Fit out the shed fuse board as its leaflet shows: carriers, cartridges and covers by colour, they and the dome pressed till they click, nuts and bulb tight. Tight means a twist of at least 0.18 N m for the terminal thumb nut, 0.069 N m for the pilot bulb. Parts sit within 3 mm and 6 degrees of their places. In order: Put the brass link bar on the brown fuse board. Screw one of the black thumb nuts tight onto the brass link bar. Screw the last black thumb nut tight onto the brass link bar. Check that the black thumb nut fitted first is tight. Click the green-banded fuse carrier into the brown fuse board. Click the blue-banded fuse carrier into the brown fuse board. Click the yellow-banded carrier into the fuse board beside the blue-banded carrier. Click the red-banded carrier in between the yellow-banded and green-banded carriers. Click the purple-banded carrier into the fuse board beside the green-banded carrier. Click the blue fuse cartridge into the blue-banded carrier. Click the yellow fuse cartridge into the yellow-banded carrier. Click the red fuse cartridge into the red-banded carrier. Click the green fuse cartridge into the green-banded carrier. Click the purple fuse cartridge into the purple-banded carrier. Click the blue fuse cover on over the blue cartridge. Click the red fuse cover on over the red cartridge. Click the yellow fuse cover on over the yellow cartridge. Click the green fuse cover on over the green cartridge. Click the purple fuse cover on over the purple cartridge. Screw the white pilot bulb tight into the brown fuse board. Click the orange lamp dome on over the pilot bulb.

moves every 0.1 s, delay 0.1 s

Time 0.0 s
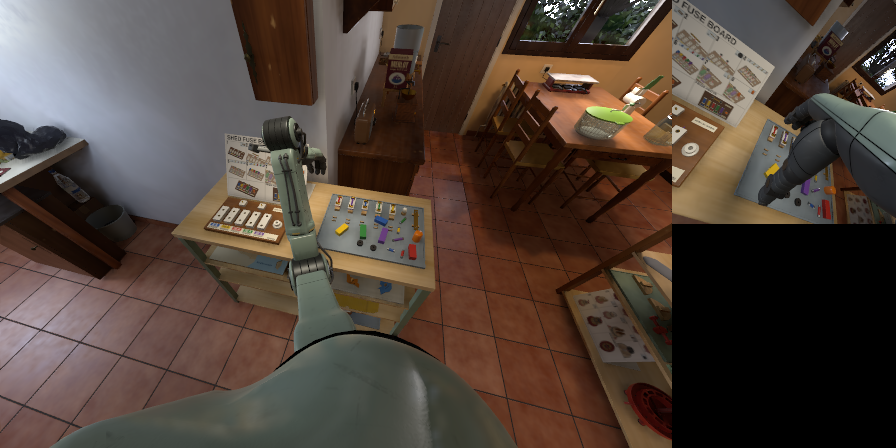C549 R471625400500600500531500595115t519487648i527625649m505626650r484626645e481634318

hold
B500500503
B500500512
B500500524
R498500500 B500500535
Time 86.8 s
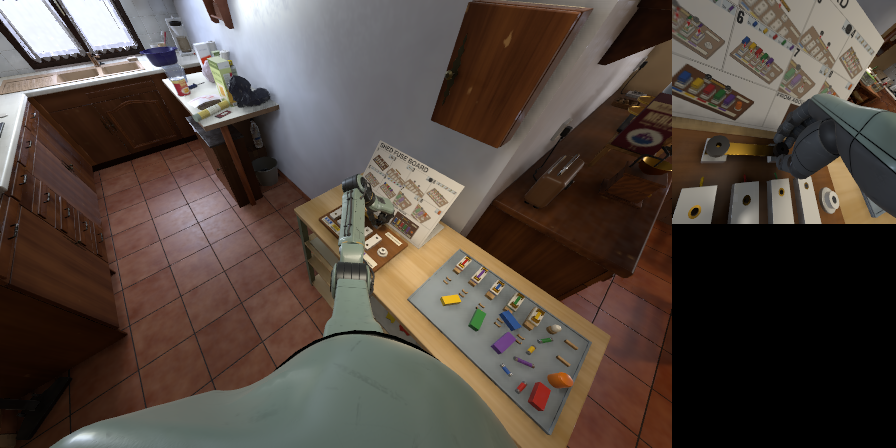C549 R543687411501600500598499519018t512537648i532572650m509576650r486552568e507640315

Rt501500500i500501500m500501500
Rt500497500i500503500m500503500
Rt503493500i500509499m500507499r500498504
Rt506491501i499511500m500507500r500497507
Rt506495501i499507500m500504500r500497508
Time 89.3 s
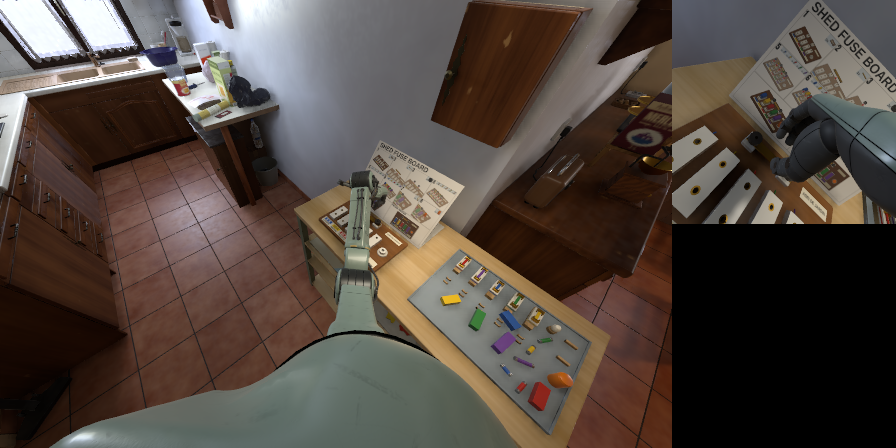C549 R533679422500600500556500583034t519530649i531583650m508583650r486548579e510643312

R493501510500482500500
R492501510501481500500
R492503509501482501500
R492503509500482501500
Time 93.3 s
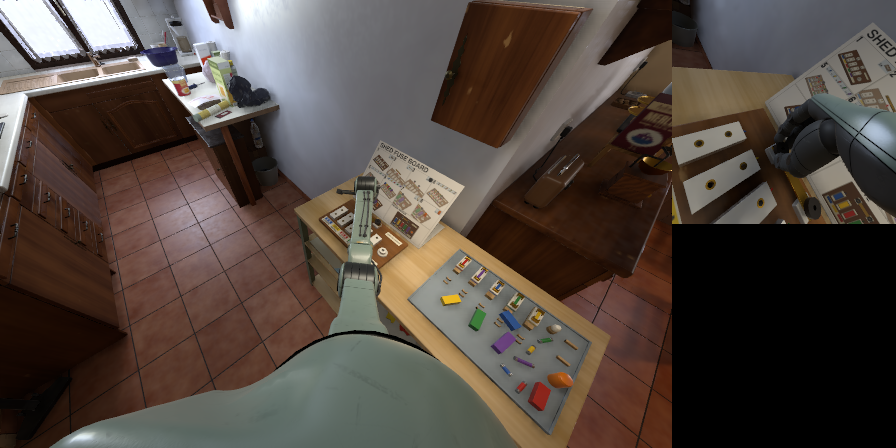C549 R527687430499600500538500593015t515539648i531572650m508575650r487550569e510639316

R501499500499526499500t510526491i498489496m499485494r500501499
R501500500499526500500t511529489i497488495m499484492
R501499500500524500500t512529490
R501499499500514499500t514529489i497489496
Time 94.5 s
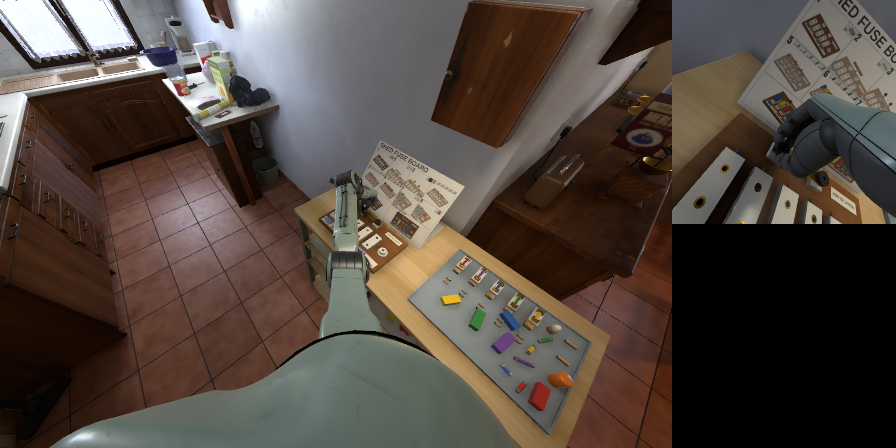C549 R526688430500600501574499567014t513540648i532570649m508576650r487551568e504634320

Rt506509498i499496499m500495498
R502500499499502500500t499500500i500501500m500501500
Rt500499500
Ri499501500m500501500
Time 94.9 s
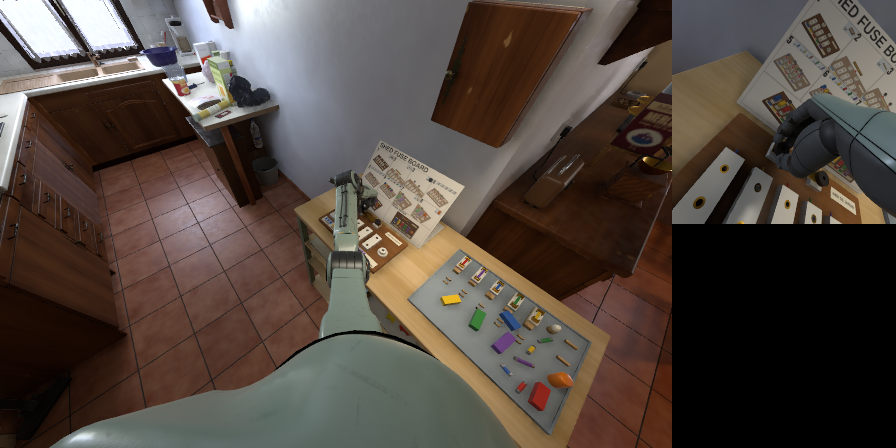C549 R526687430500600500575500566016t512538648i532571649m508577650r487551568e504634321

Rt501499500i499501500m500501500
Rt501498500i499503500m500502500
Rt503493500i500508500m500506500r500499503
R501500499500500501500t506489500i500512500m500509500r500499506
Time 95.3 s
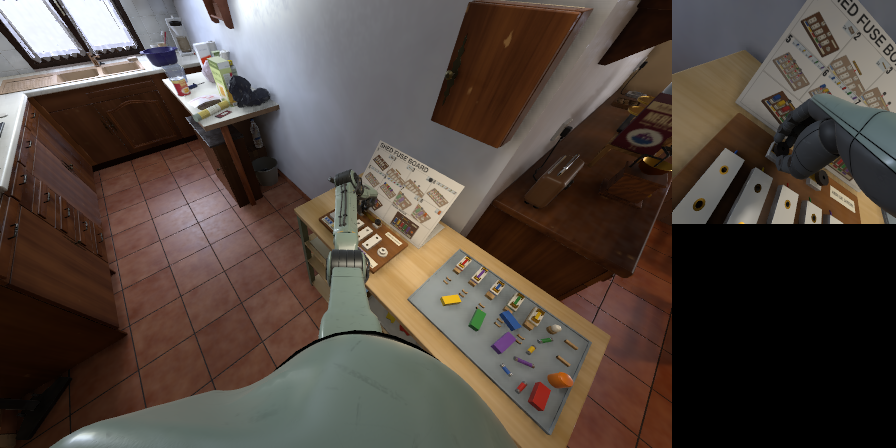C549 R527688430501600500575500566021t512536648i532574650m508579650r487551568e504633321

Ri499513500r500499506
Rt504495501i499507501m500504500r500499507
Rm500500499r500499506
Ri500499500r500498505
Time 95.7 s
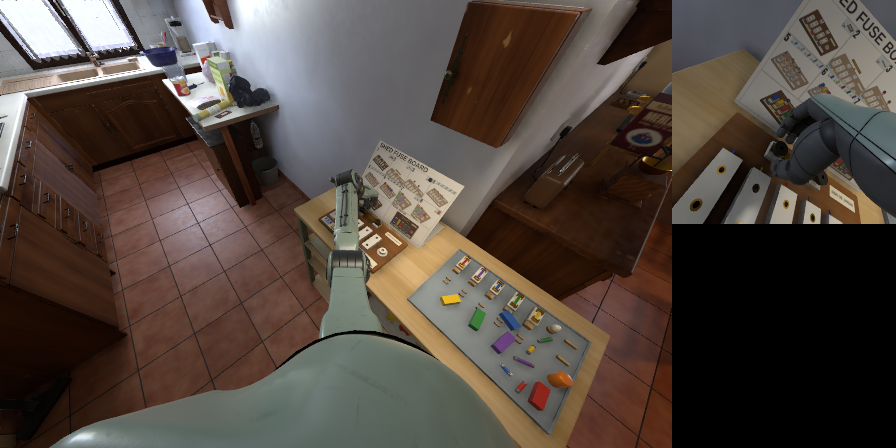C549 R527688430500600500576500566042t518526648i531587650m508587650r487550575e504634321

Rt501500500r500499503
R500499500
R500494500
R501487499
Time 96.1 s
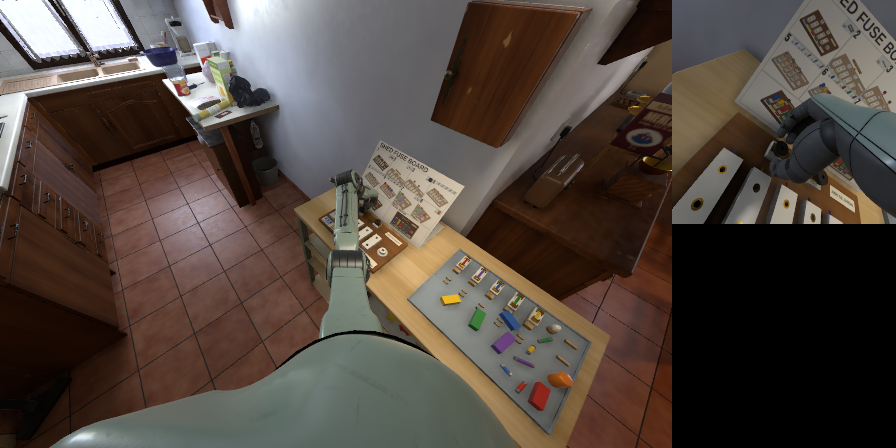C549 R527687430500600500575500566040t519526649i531586650m508586649r487548579e504634321

R508480492500504500500
R517478483500508500500
R528484473500511500500
R536493465499514500500
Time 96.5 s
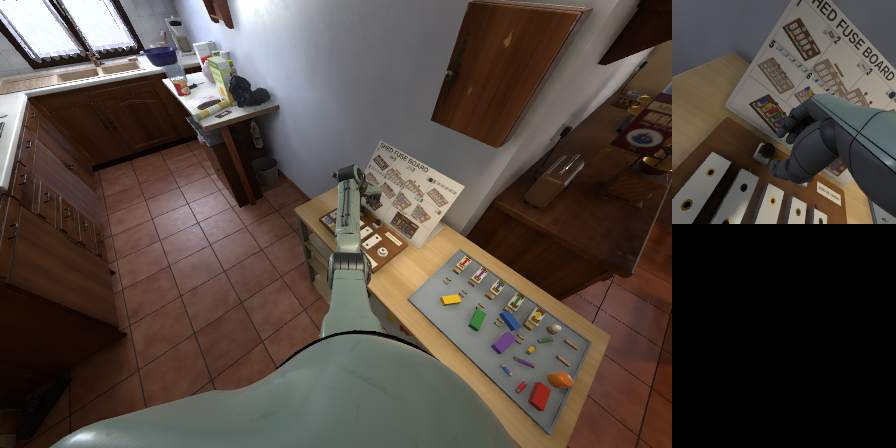C549 R532679425500600501580500560040t519526649i531586650m508586649r487548580e506637318

R539500462499515500500
R538501462499515500500
R539501462499515500500
R540501462499516500500
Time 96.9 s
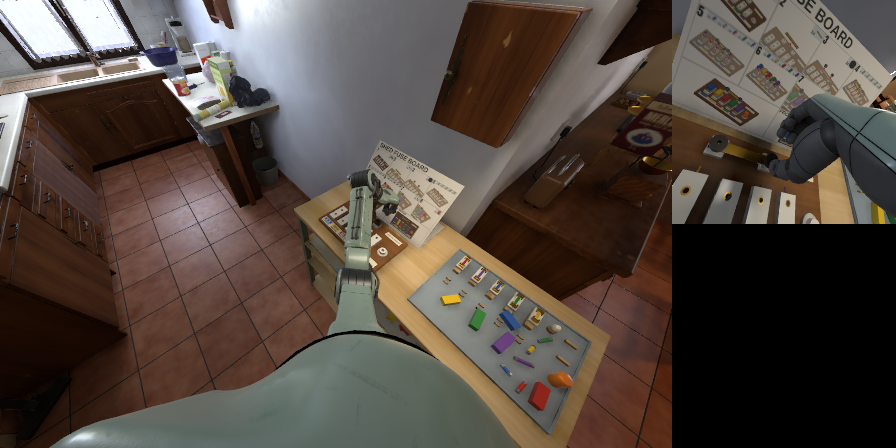C549 R548678409499600501591500540040t519526649i531586650m508586649r487548580e512645309

R539502462499515500500
R539502462499515499500
R539501462499515499500
R539501462499516500500
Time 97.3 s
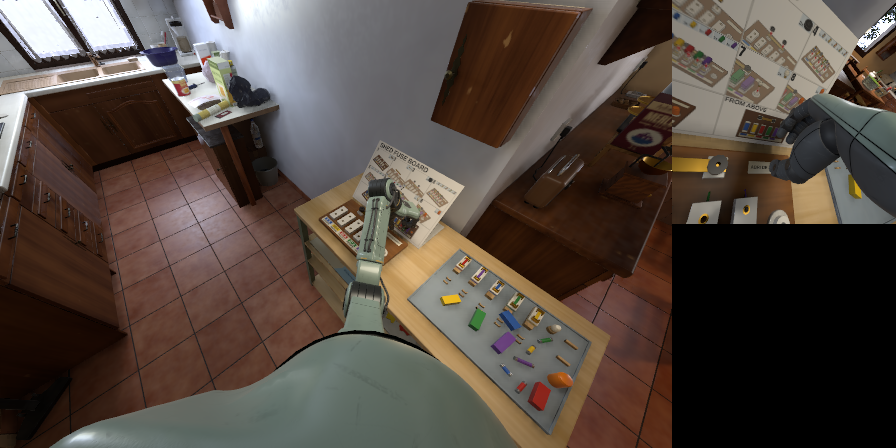C549 R565678393500600501598500519040t519526649i531586650m508586649r487548580e517650302

R539501461499516500500
R539501461499515500500
R539501462499515499500
R539501463499515499500
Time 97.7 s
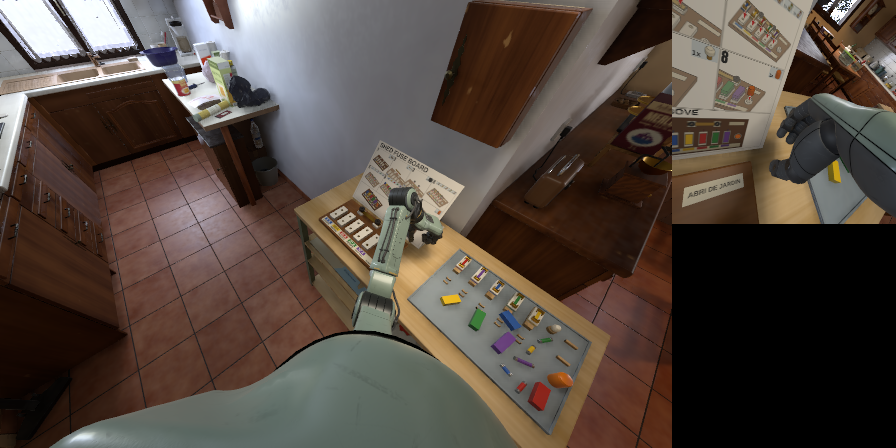C549 R582679376499600501600501496040t519526649i531586650m508586649r487548580e524652297

R539501463499515500500
R539501464499515500500
R540501465499515500500
R541500466499515499500
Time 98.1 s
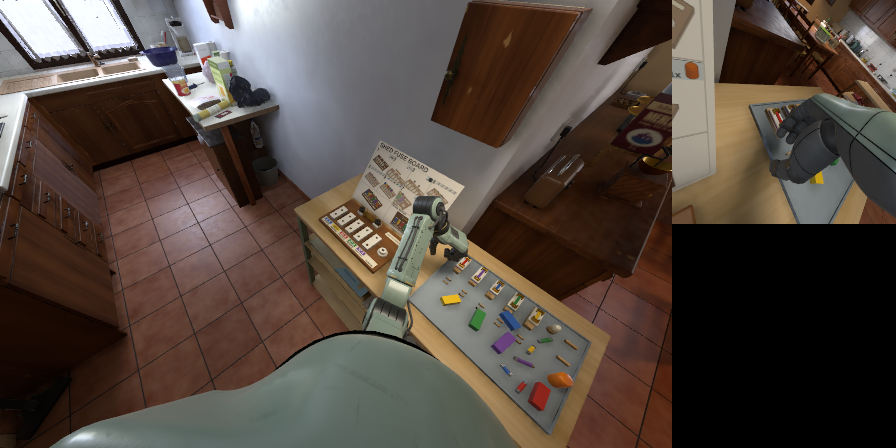C549 R597679362499600500597501476040t519526649i531586650m508586649r487548580e529653294

R543500467499515499500
R544501469500515500500
R544501471500514500500
R544500471500514499500
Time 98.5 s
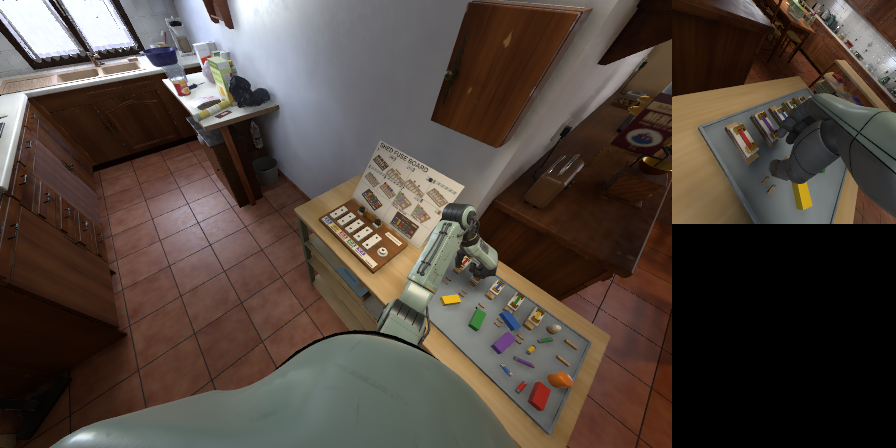C549 R616679347499600500589501454040t519526649i531586650m508586649r487548580e539650292

R544500471500515499500
R544500471499515499500
R545501471499515499500
R543503472500514499500
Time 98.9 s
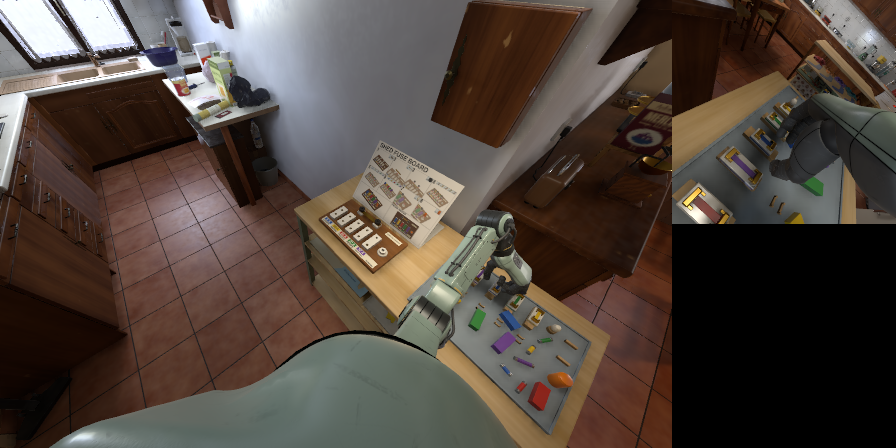C549 R639680333500600500574500433040t519526649i531586650m508586649r487548580e555641292

R534507478500511499500
R522511486500507500500
R510508493500504499500
R502503498500501499500
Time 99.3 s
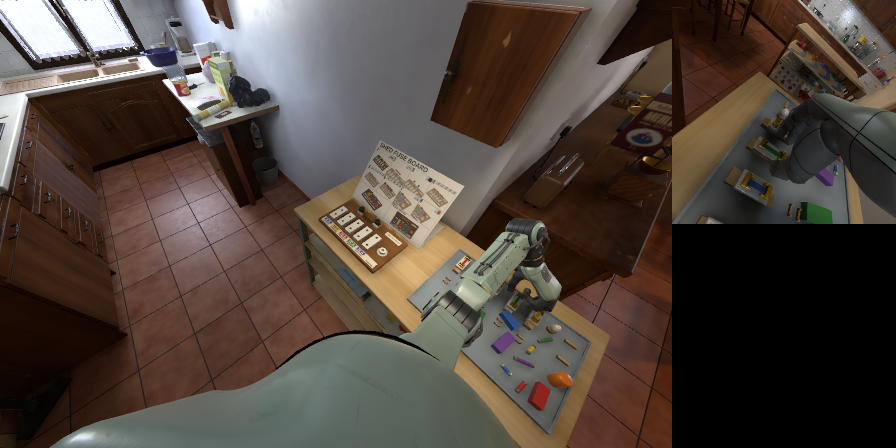C549 R652684324499600500564501423040t519526649i531586650m508586649r487548580e563634291

hold
hold
hold
hold
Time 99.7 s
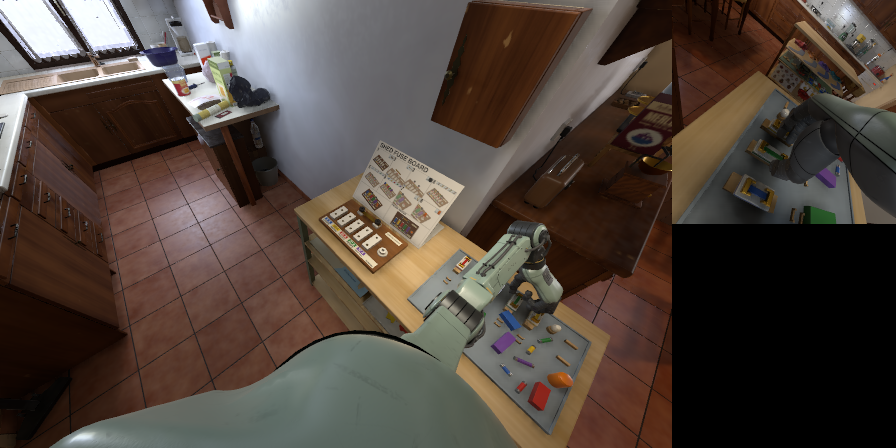C549 R652684324500600500563500423040t519526649i531586650m508586649r487548580e562634291

hold
R500509501
R501518501
R500518500
R500514500
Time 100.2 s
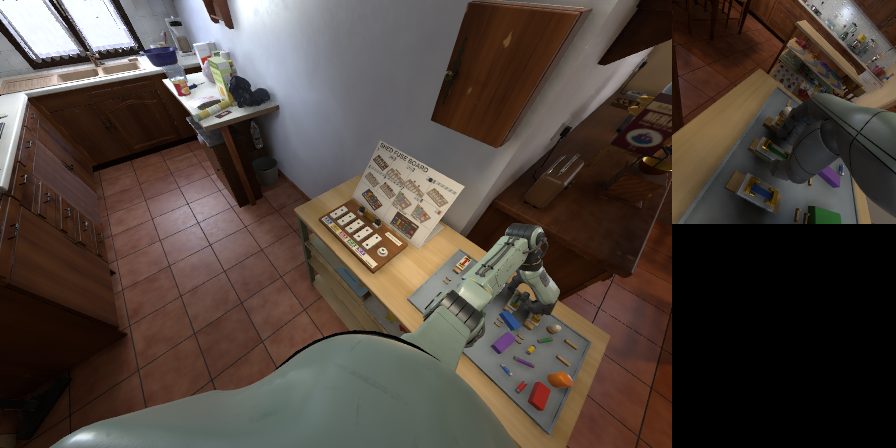C549 R652689324500600500563500423040t519526649i531586650m508586649r487548580e562634291

R499508499
hold
R500500500m501500501
hold
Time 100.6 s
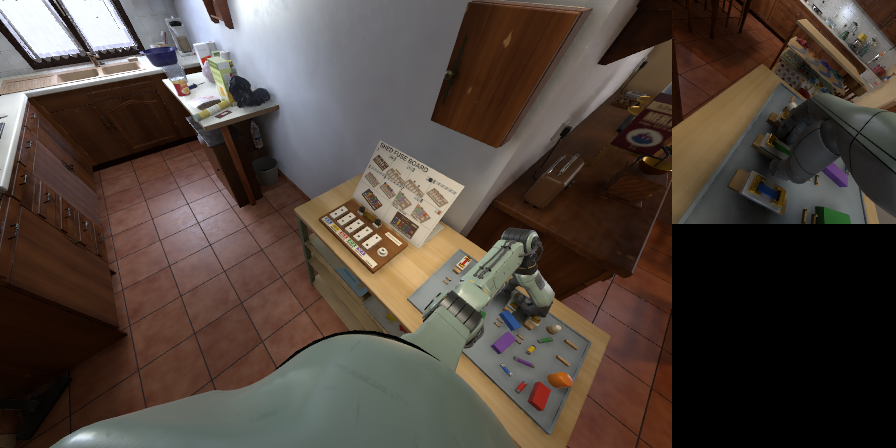C549 R652692324500600500563500423040t519526649i531586650m508585649r487548580e562635291

Rt500502500i500499500
Rt500505500i500496500m500496500
Rm500494500
Rt500504500i500496500
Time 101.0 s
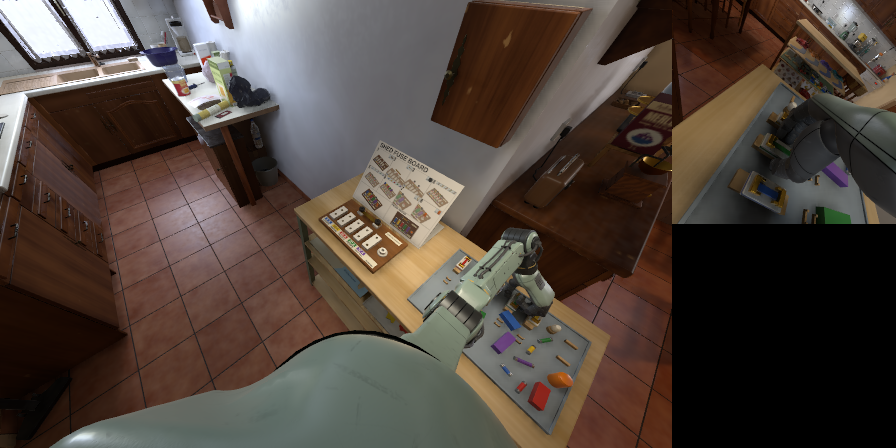C549 R652692324500600500563500423033t519530649i531583650m509582650r487548580e562635291

Rt500504500i500496500m500494500
Rt500504500i500496500m500494500
Rt500504500i500496500m500494500
Rt500499500i500496500m500500499
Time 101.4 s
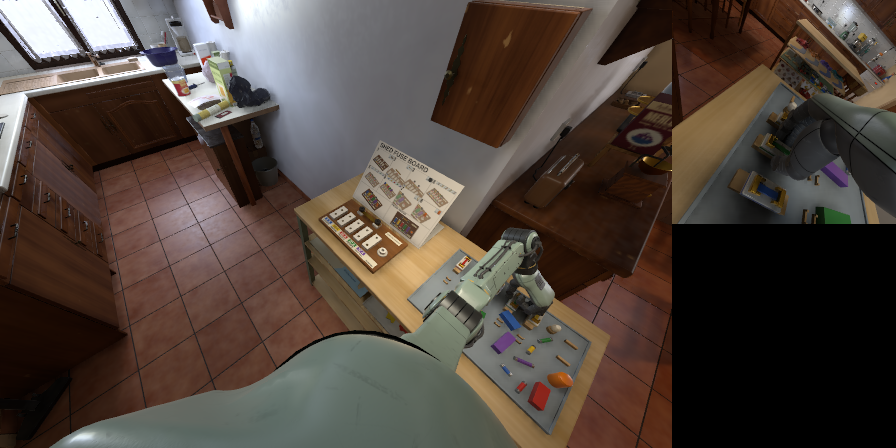C549 R652692324500600500563500423026t519533649i531578650m509577651r487548580e562635291

Ri500495500
Rt500507498i499498499m499495498
Rt502520495i499494498m499489497r500500497
Rt503531490i498489496m499484495r500500496
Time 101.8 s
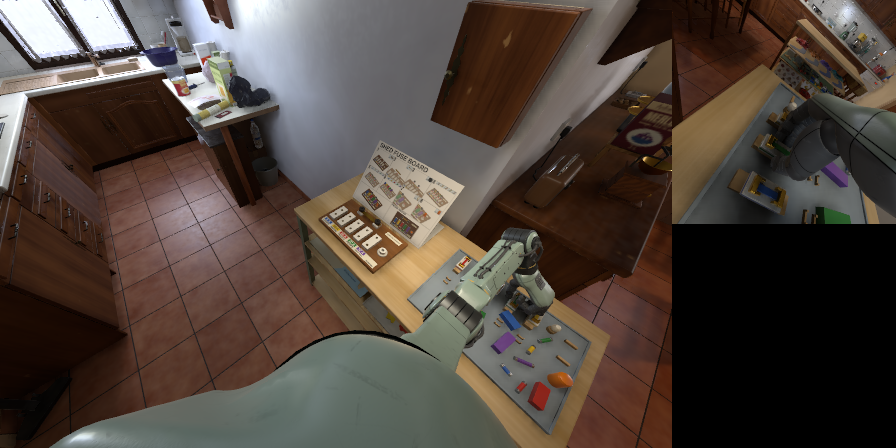C549 R652692324500600500563500423024t519534648i531577650m508576650r487548579e562635291

Rt503532489i498486496m499484494
Rm499483493r500500496
Ri498486495
Rr500500497
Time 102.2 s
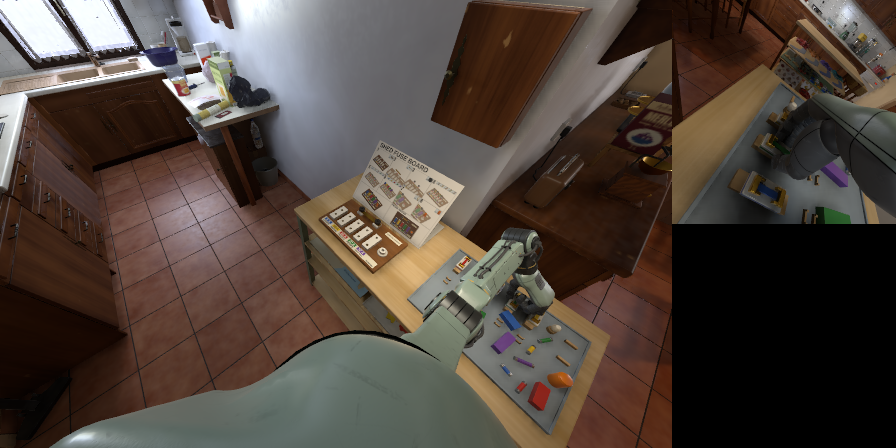C549 R652692324500600500563500423022t520535648i531576650m508576650r487548574e562635291

Rr500501497
R500499500
R500495500r500501497
R500490500
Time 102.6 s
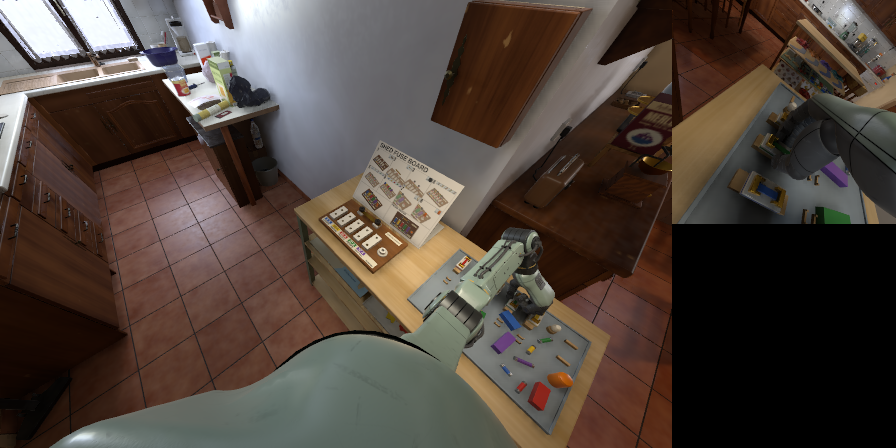C549 R652691324500600500563500423022t520535648i531576649m508576650r487549571e562635291

R500484500r500501497
R499480501500498500500
R494477503500494500500
R488479506500489500500i498487496r499501499
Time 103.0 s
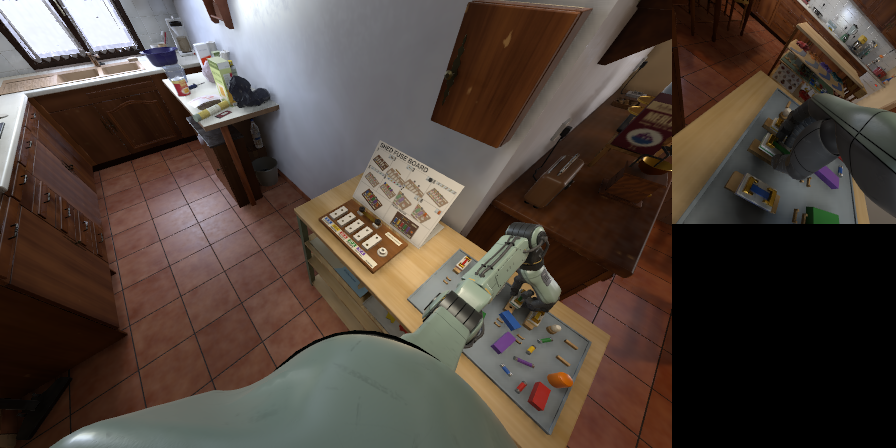C549 R651683325500600500567500425022t520535648i531576649m508576650r487550568e561636291

R481485511500485500500
R476493514500482500500
R474497515500482500500
R474498515500482500500
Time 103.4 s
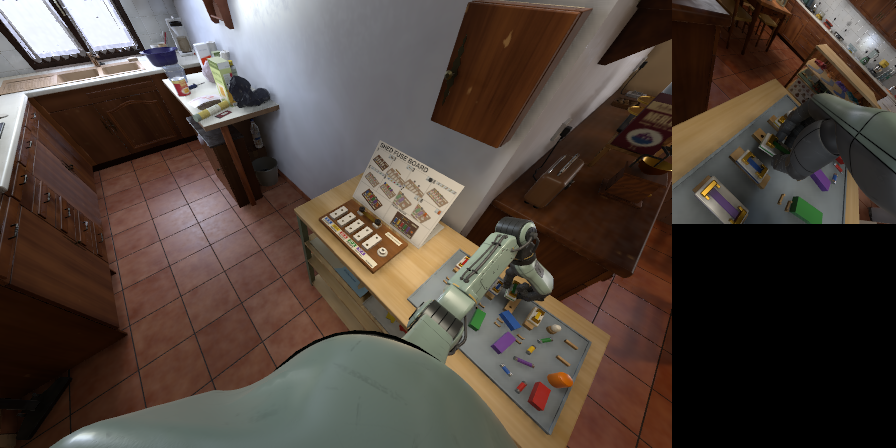C549 R641678330500600500583500445022t520535648i530576650m508576650r486551567e552645288

R475499515500482500500
R474500515500482501500
R474500514500482501500
R474500515500482500500
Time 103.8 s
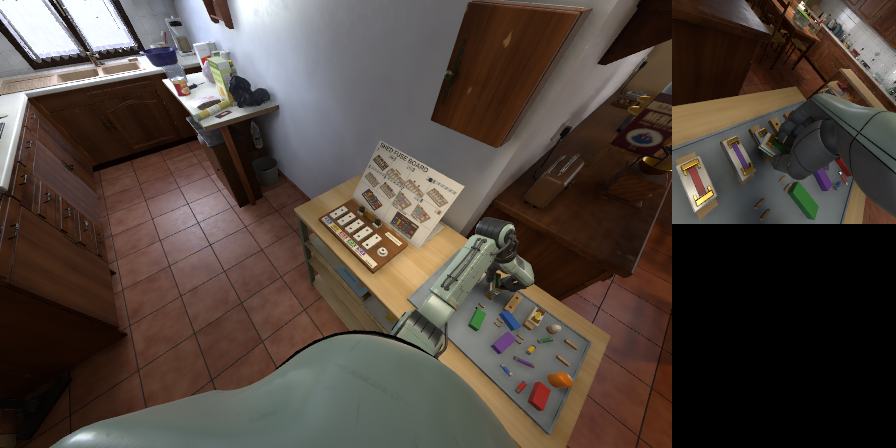C549 R630678337500600500595500470022t520535648i530576650m508576650r486551567e543652285

R475500515500482500500
R474500515500482501500
R474500515500482501500
R475500515501482500500
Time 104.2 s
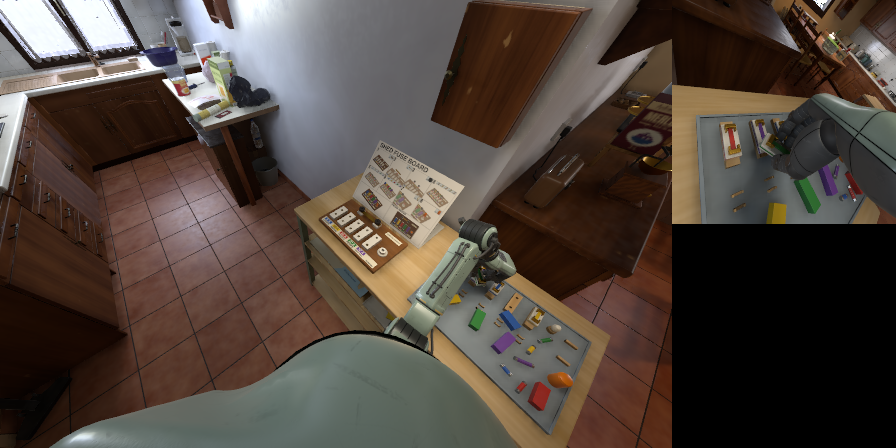C549 R618678344500600499600500498022t520535648i530576650m508576650r486551567e536657281

R475500515501482500500
R474500515500482501500
R474499515500482501500
R474500515500482500500
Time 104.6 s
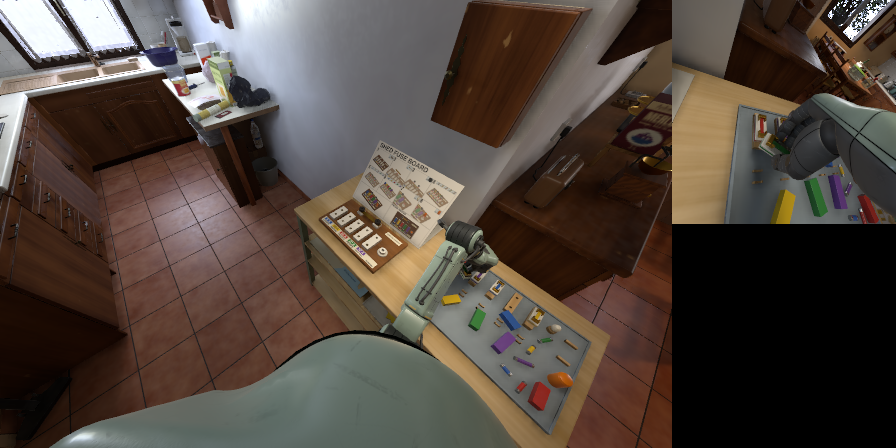C549 R607678350500600499597500525022t520535648i530576650m508576650r486551567e531660279

R474500515501482500500
R474500515501481501500t501530489m499482492
R475499514500482501500
R475499515500482501500
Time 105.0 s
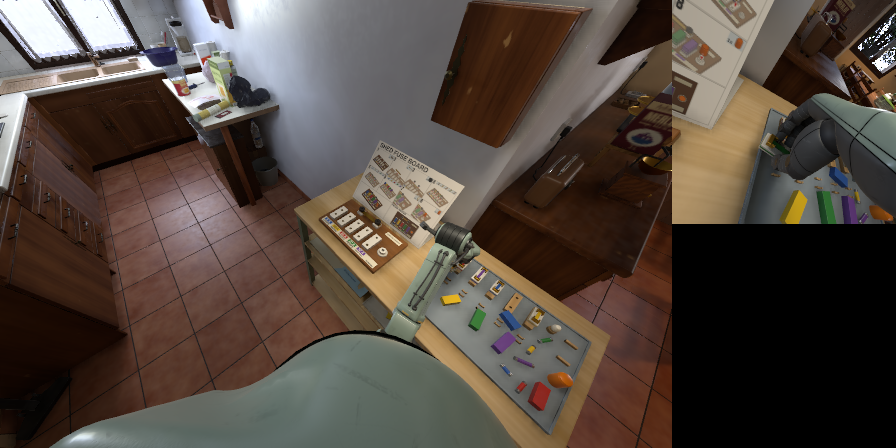C549 R597678356500600500587500549022t519535648i530576650m508576650r486551567e528661277

R474500515500482501500
R474500515500482500500
R475499515501482500500
R475499515501482501500
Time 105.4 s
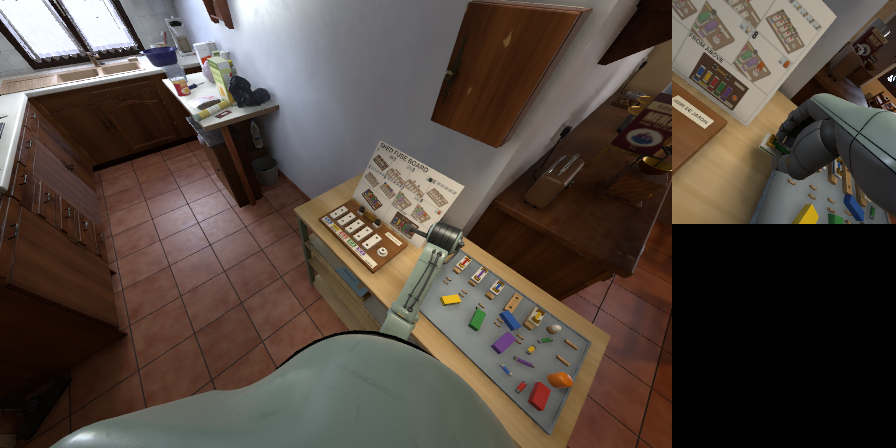C549 R584678364501600500568500573022t519535648i530576649m508576650r486551567e525663276

R474500515500482501500
R474500515500482501500
R474500515500482501500
R475499515501482500500
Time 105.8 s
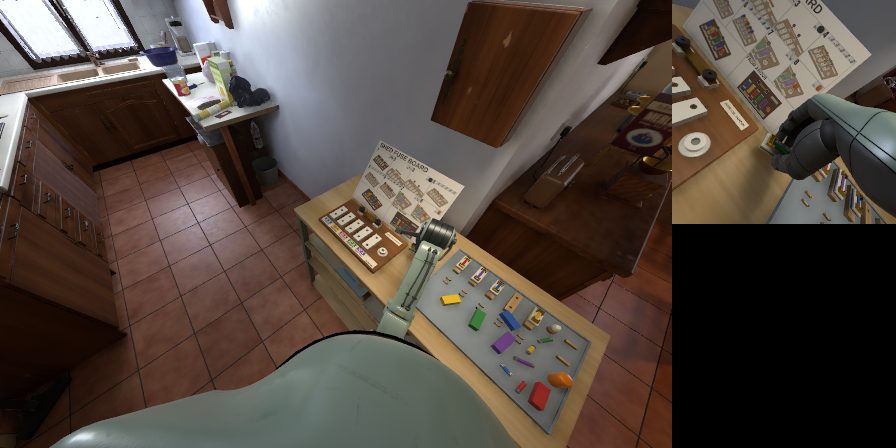C549 R573678370500600499545501589022t519535648i530576649m508576650r486551567e523662277

R475499515501482500500
R474499515500482501500
R474499515500482501500
R475500514500482501500
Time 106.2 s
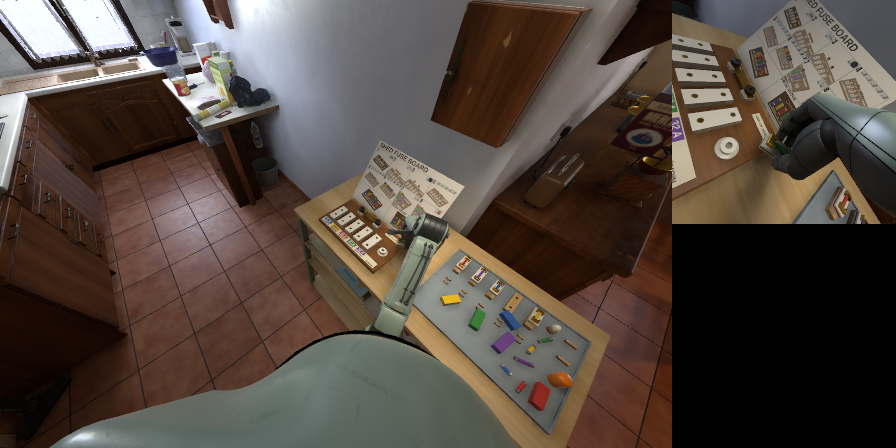C549 R561678377500600500519500598022t519535648i530576649m508576650r486551567e523661281

R475500514500482501500
R474499515501481500500
R474499515501482500500
R474500515500482501500
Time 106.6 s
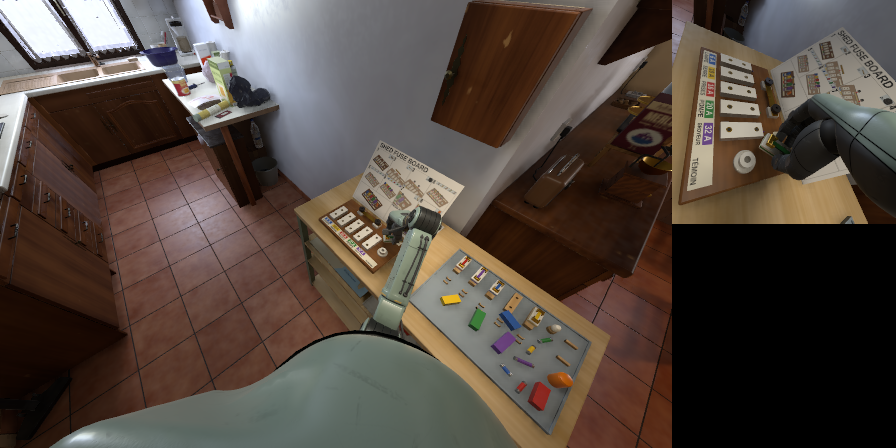C549 R550678383501600500491500600022t519535648i530576649m508576650r486551567e523659285

R475499515500482501500
R475500515500482501500
R474500515500482500500
R474500515500482500500
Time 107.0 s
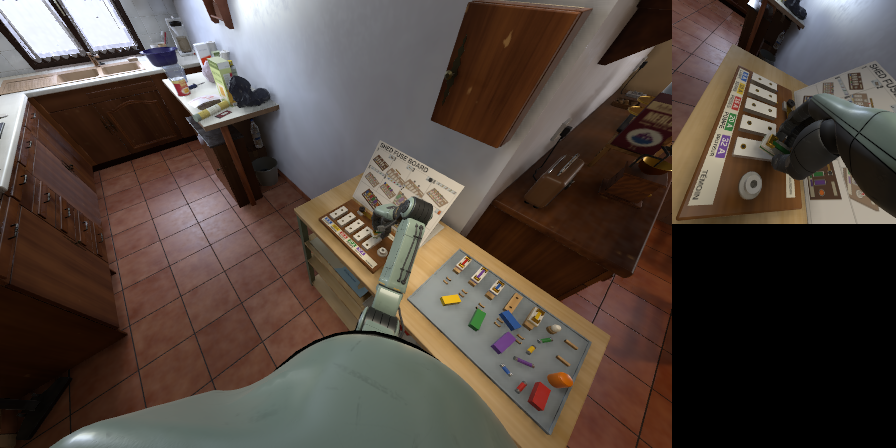C549 R538678390501600500463501593022t519535648i530576649m508576650r486551567e523656292

R474500515501482501500
R477501514501483501500
R486501508500490500500
R495499502500497500500
